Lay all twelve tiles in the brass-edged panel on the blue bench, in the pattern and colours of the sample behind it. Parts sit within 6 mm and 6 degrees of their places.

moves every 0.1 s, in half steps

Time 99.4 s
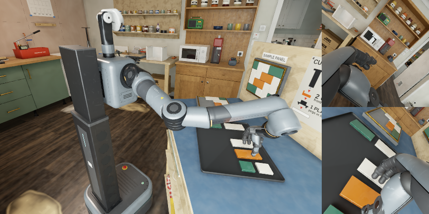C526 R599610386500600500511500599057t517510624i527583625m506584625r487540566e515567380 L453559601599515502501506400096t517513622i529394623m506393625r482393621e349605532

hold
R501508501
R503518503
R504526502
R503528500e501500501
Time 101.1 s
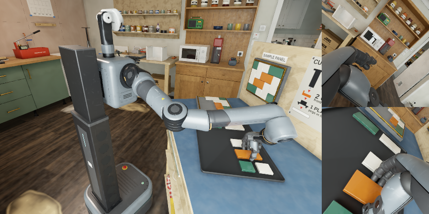C526 R600618386500600499511501599046t517513623i526576625m506576624r487540564e516569381 L453559601599515502501506400096t517513622i529394623m506393625r482393621e349605532

R500502500r500500497
R500490500
R500472503501500499500r500500497
R498448516497504494500
R493430531492510491500r500501497
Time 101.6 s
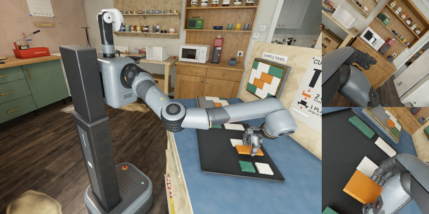C526 R600611389503600498513502599046t517514623i526576625m506576625r487541560e514568380 L453559601599515502501506400096t517513622i529394623m506393625r482393621e349605532

R490426562489520486500
R489432590488530478500
R488452610492538474500r500501498
R486470623499540473500e447514481
R487486627508542476500e464514490
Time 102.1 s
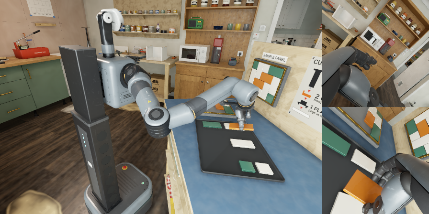C526 R598597415521597486545503589046t517514623i526576625m506576625r486542556e499570373 L453559601599515502501506400096t517513622i529394623m506393625r482393621e349605532

R487496627516544482500e482522501
R489500628520544486500e498528510
R490500627522542488500e516530517
R492498626523542489500e532536528
R490498624523542489500
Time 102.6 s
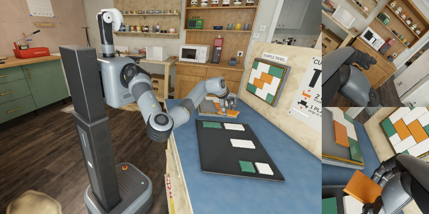C526 R596597446528596492574484566046t517514623i526576625m506576625r486542556e501577376 L453559601599515502501506400096t517513622i529394623m506393625r482393621e349605532

R490498624522542491500
R490498624522542491500
R492498623520540492500
R492498623520540492500
R493506621520538498500
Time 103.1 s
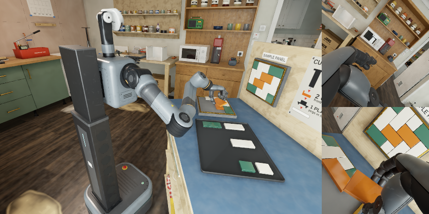C526 R594597484535594498591467524046t517514623i526576625m506576625r486542556e522585395 L453559601599515502501506400096t517513622i529394623m506393625r482393621e349605532

R493512621520538506500
R496522619515536513500
R496528613512534519500
R496530595506528521500
R498528571502522523500
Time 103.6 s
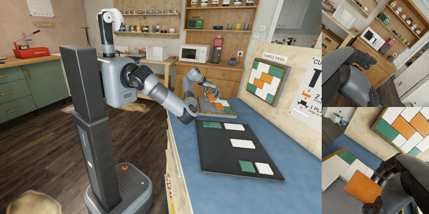C526 R593604513520598498598480491046t517514623i526576625m506576625r486542556e536593431 L453559602599515502501505400096t517513622i529394623m506393625r482393621e349605532

R499522540499514520500
R498516518500506514500
R500508506
hold
hold
hold
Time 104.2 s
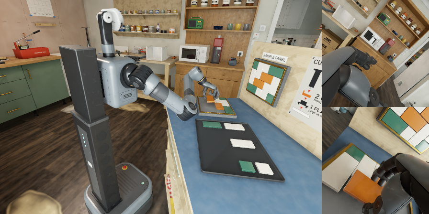C526 R592608517512599497598488487046t517514623i526576625m506576625r486542556e537593440 L453559601599515502501506400096t517513622i529394623m506393625r482393621e349605532

hold
R501498499
hold
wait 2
R501506499499502501500
R503514497
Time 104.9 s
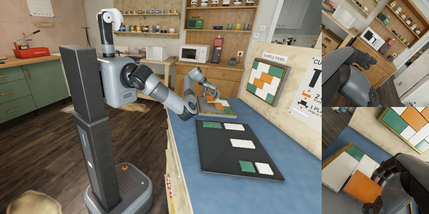C526 R593608517511599497598488486046t517514623i526576625m506576625r486542556e537593440 L453559601599515502501506400096t517513622i529394623m506393625r482393621e349605532

R503516500497502500500
R501516501
R500514500500500500500
R499512501
R500508503
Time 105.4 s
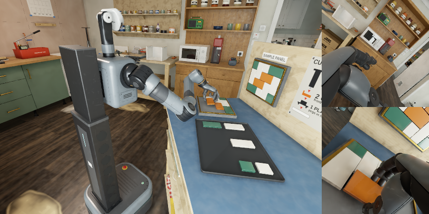C526 R593612517511599496598488486046t517514623i526576625m506576625r486542556e536595440 L453559601599515502501506400096t517513622i529394623m506393625r482393621e349605532

R500506506
R500502506
R500500503t500510500i500495500m500495499
Rt500503500i500498500m500498500
Rt501500500i500501500m500501500
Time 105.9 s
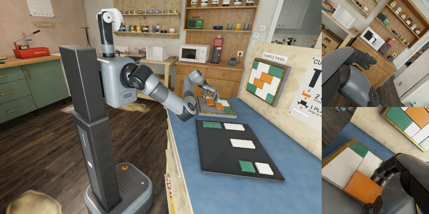C526 R593613517511599496598488485047t516513624i526576625m506577625r486542556e536595441 L453559601599515502501506400096t517513622i529394623m506393625r482393621e349605532

Rt501499500
Rt501498500i500502500m500502500
Rt500497500i500504500m500504500r500500501
R501500499t500497500i501506500m500506500r500499505
Rr500498507
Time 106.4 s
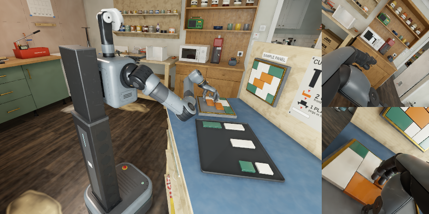C526 R593613518511599496598488486056t517510624i527582625m506582625r487541559e536595441 L453559601599515502501506400096t517513622i529394623m506393625r482393621e349605532

Rr500498507
Rr500499505
Rr500500503
R501500499t500501500r500500502
R506500497
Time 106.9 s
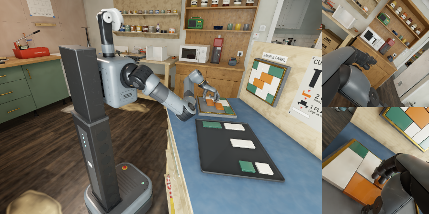C526 R594613518511599496598488486057t517509624i527583625m506583625r487540566e536595441 L453559601599515502501506400096t517513622i529394623m506393625r482393621e349605532

R511500498
R513500499
R508498500
R506498500t500501500
hold
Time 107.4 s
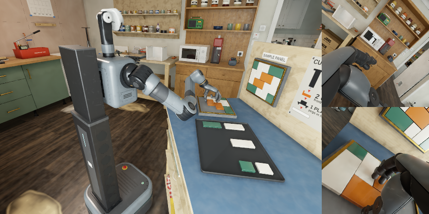C526 R596613517511599496598488486059t517507624i527583625m506583625r487540566e536594441 L453559601599515502501506400096t517513622i529394623m506393625r482393621e349605532

R501502499t500503500
hold
hold
R497496500t501504500
R494488500t501505500
R493464493500492494500
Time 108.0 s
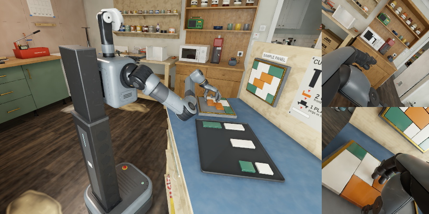C526 R595612517511599496598488486056t517510624i527583625m506583625r487540566e536594441 L453559601599515502501506400096t517513622i529394623m506393625r482393621e349605532

R491442481502480487500t500501500
R487438463501464480500t500498500
R483448444497450476500e492478381
R480464431491442476500
R477480426486440480500
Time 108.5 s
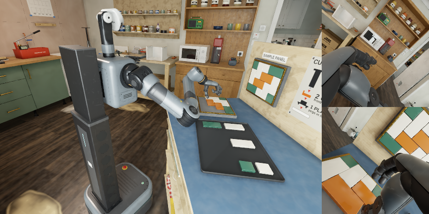C526 R592598506529596501593471522057t517510624i527583625m506584625r487540566e534589417 L453559601599515502501506400096t517513622i529394623m506393625r482393621e349605532

R477492426483442488500
R478498427480444497500
R481500427480446502500
R483502426480450505500
R483502426480452505500
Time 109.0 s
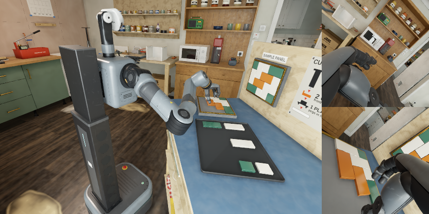C526 R586597485531595502567476570057t517510624i527583625m506584625r487540566e519578388 L453559601599515502501506400096t517513622i529394623m506393625r482393621e349605532

R483500426480454505500
R484500425480458505500
R484502425480460508500
R484508425483462511500
R484518425485466517500
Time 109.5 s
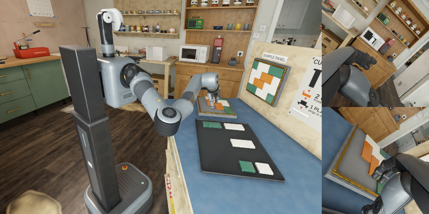C526 R581597465526597498534493594057t517510624i527583625m506584625r487540566e507571377 L453559601599515502501506400096t517513622i529394623m506393625r482393621e349605532

R485532426489470521500
R489542430495476524500
R493544443499482525500
R494544459501486524500
R497534476504492519500
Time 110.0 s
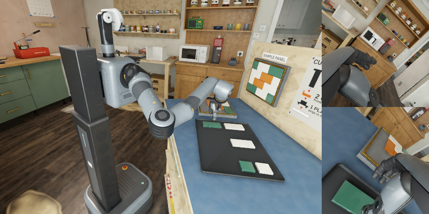C526 R577607449506600498514501599057t517510624i527583625m506584625r487540566e503573375 L453559601599515502501506400096t517513622i529394623m506393625r482393621e349605532

R499524487504498513500
R500512494
hold
hold
R500508500499500501500
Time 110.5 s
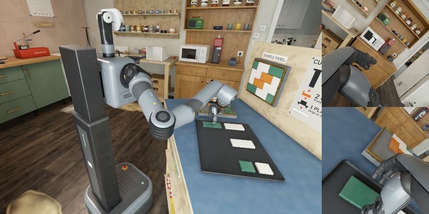C526 R577611447500600500513500599057t517510624i527583625m506584625r487540566e503574376 L453559601599515502501506400096t517513622i529394623m506393625r482393621e349605532

R500518497
R500524497
R501526499e499498499
R500524500
R500520500t500503500i500497500m500497500
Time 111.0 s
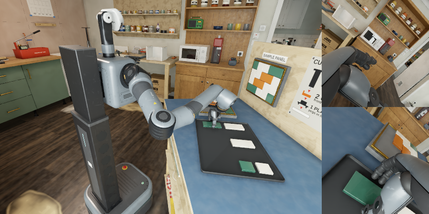C526 R577617446500600500513500599057t517510624i527583625m506584625r487540566e503574376 L453559601599515502501506400096t517513622i529394623m506393625r482393621e349605532

R500514500499500499500t500505500i500495500m500495500
R500510500t500505500m500495500
Rt500505500i500495500m500495500
Rt500505500i500495500m500495500
Rm500494500
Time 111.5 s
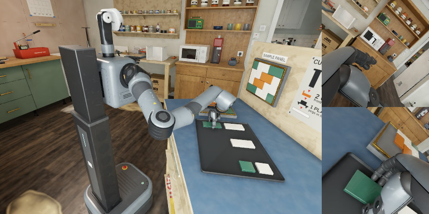C526 R577618447501600499513501599049t517512624i526578625m506577625r487540566e503574376 L452559601599515502501506400096t517513622i529394623m506393625r482393621e349605532

Rt500501500i500495500m500500499
Ri500499500m500499500
Rt500506499i500498499m500497499r500500499
Rt501511499i500496499m500494499r500500497
Rt501513499i500494500m500494499
R501506499i500495500r500500497
R500492500t501513499i500494500m500494499r500500497
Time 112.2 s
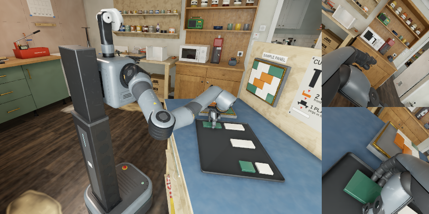C526 R577618446500600499513501599046t517514623i526576625m506576625r487540563e503574376 L453559601599515502501506400096t517513622i529394623m506393625r482393621e349605532

R500474500m500493498r500500497
R500448508503502494500
R498426521506504489500i500493499r500500497
R497422541512510483500
R498428559516518479500
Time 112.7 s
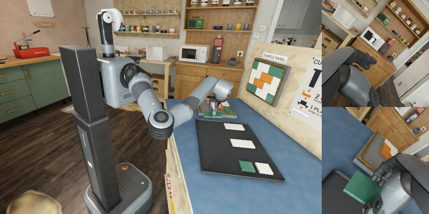C526 R577602453510599505518493598046t517513624i526576625m506576624r487540559e502574375 L453559601599515502501506400096t517513622i529394623m506393625r482393621e349605532

R502450575519526479500t500513499i500494499r500501498
R500472585520530484500
R501488589519532491500
R503496591517536498500m500494499r500502499
R504500592514538503500
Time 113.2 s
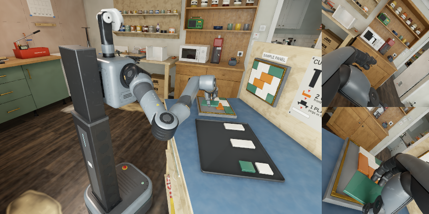C526 R579596474523596515542477588046t516513624i526576625m506576624r487542557e506577378 L453559601599515502501506400096t517513622i529394623m506393625r482393621e349605532

R504500592513540505500
R506502591511544506500
R506502591511548509500
R507500589510550510500
R508500591508552512500e577524606
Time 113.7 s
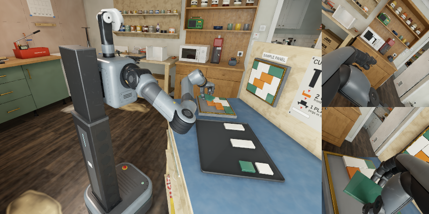C526 R581596502522597514579474556046t516513624i526576625m506576625r486543556e525581395 L453559601599515502501506400096t517513622i529394623m506393625r482393621e349605532

R508506591505558514500e575528633
R508514594501564518500
R508522591491566520500t502514498
R507526587484562521500
R503530574481554518500
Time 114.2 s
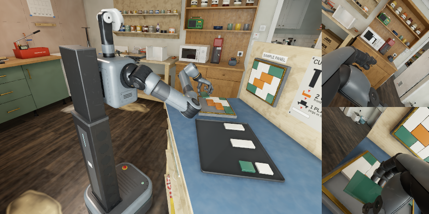C526 R583603525509600497600491502046t517514624i526576625m506576625r486543556e541587437 L453559602599515502501506400096t517513622i529394623m506393625r482393621e349605532

R502530555478542515500
R502524531481524509500
R501516516489512505500
R501508504494504503500
hold
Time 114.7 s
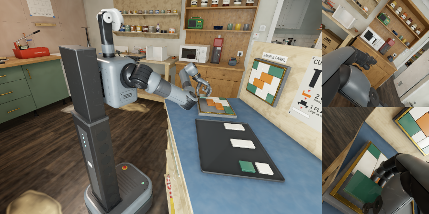C526 R583608531501599483599497486046t517514624i526576625m506576625r486543556e540585457 L453559601599515502501506400096t517513622i529394623m506393625r482393621e349605532

hold
hold
R501502499
R501506499501498499500
R501510499
R501512499
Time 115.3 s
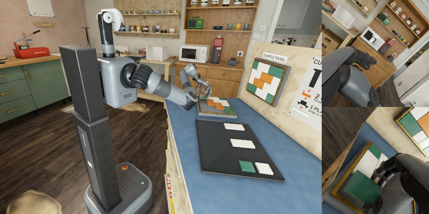C526 R583609531501599484599496487046t517514624i526576625m506576625r486543556e540586456 L453559601599515502501506400096t517513622i529394623m506393625r482393621e349605532

R501514501
R500514503
R500508503
R500504506
hold
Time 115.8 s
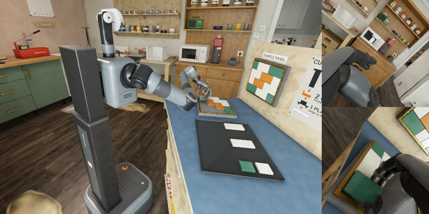C526 R583612532501599484599496487046t517514624i526576625m506576625r486543556e540587457 L453559601599515502501506400096t517513622i529394623m506393625r482393621e349605532

R500500503t501510499i500495499m500495499
Rt500503500i500498500m500498500
Rt500499500i500501500m500501500
Rt500499500m500501500
Rt500499500i500502500m500502500
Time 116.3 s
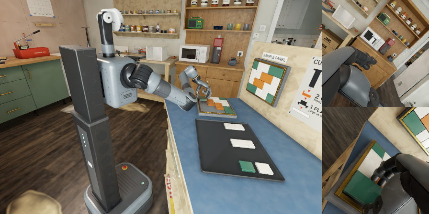C526 R583612532501599484599496487048t517512624i526577625m506577625r486543556e540587457 L453559601599515502501506400096t517513622i529394623m506393625r482393621e349605532

Rt500497500i501505500m500506500r500499502
Ri501507500m500507500r500499505
Rr500499505
Rr500499505
Rr500499505
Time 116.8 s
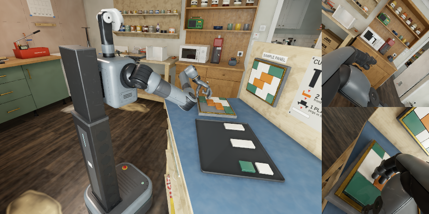C526 R583612532501599484599496487058t516509624i527584625m506584625r487541562e540587457 L453559601599515502501506400096t517513622i529394623m506393625r482393621e349605532

Rr500499505
hold
hold
R500496500
R501486499
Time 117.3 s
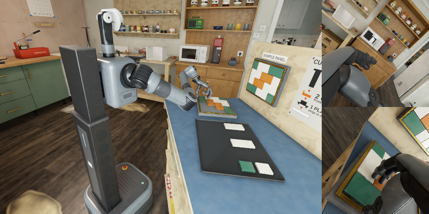C526 R583612532501599484599496487058t516509624i527584625m506584625r487540567e540587457 L453559601599515502501506400096t517513622i529394623m506393625r482393621e349605532

R505462490504500496500
R511442476510500493500
R526438451519500491500e515490440
R539446428524498488500
R550462410525498485500
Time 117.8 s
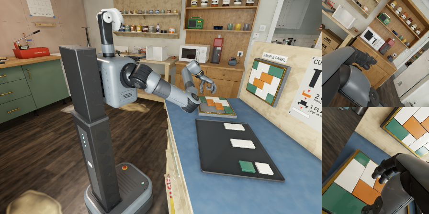C526 R589599523509600497599491487058t516509624i527584625m506584625r487540567e542585445 L453559602599515502501506400096t517513622i529394623m506393625r482393621e349605532

R555478401519498485500
R559490393510500488500
R557496389503500492500e481488395
R555500383500502494500e475484400
R553500376500502494500e468486407
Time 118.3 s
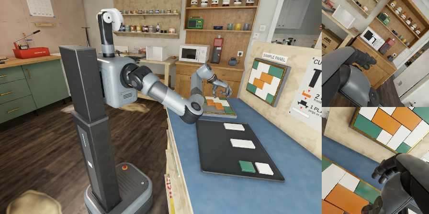C526 R603595497518598507598483486058t516509624i527584625m506584625r487540567e537584415 L453559601599515502501506400096t517513622i529394623m506393625r482393621e349605532

R549500371497502494500e459488412
R542498370496502496500
R537500364496502496500
R531502361496502496500
R523500358496502496500
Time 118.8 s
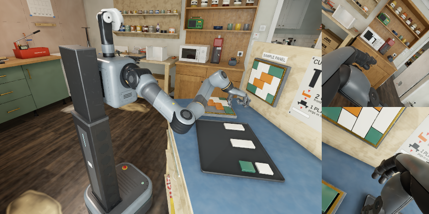C526 R616595457522597504597479485058t516509624i527584625m506584625r487540567e523582394 L453559601599515502501506400096t517513622i529394623m506393625r482393621e349605532

R516500356496502496500
R509500357496504496500e434504450
R502500361496504496500e436502456
R493500364496502496500e436502461
R487500367494502497500
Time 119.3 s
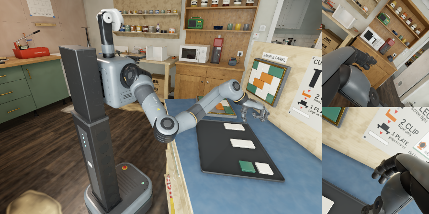C526 R617595418526597501595475484058t516509624i527584625m506584625r487540567e505584381 L453559601599515502501506400096t517513622i529394623m506393625r482393621e349605532

R484500372
R480502379496504498500
R477510382496504501500e450492479
R475520389497502508500e461482479
R478532397498502516500e475478482
